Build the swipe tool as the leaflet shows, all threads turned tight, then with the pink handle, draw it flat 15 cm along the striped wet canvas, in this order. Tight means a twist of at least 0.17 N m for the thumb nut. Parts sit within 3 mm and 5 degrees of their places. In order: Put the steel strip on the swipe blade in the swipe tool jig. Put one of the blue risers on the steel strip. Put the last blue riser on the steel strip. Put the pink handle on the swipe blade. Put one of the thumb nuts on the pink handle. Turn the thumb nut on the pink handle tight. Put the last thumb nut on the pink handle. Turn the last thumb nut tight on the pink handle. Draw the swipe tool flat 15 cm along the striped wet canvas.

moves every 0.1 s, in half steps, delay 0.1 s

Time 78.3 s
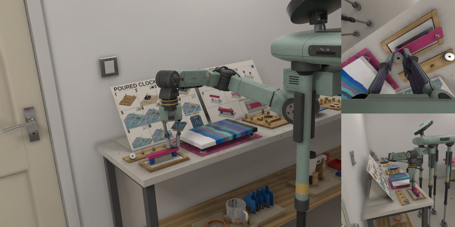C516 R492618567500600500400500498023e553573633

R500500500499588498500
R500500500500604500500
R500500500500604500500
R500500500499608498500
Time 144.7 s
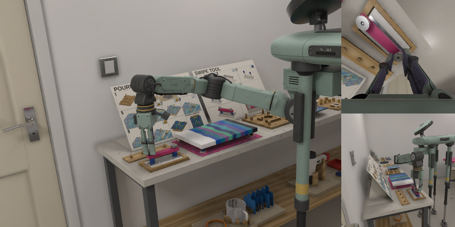C516 R471618554500600500467500406023e538577611

R499500498500610500500
R500500500500610500500
R500500500500610500500
R500500500500610500500
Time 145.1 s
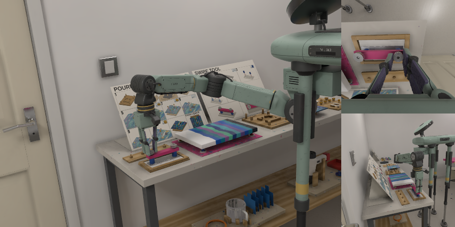C516 R471618554500600500408500460023e539574611

R500500500500610500500
R500500500500610500500
R500500500502612499500
R500500500502612499500
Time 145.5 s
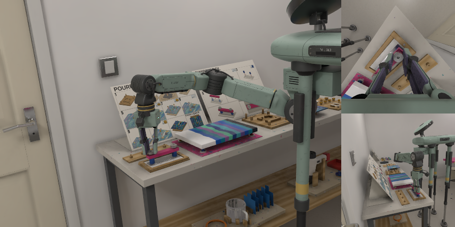C516 R471618554500600500408500540023e540572611

R500500500500610500500
R500500500501610502500
R500500500500612500500
R500500500500612500500
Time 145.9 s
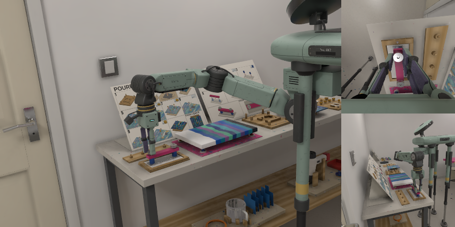C516 R471618554500600500467500594023e541568610

R500502500500610500500
R500502500500610500500
R500502500500610500500e498504501
R500502500500610500500
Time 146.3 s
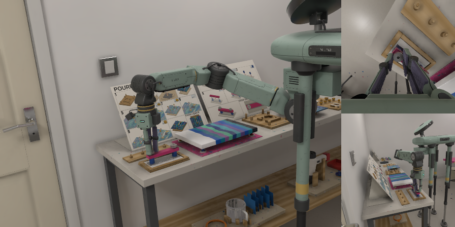C516 R471619554500600500546500589023e542565609

R500502500500610500500
R501502502500612500500e499504503
R501502502500612500500
R500502500500612500500
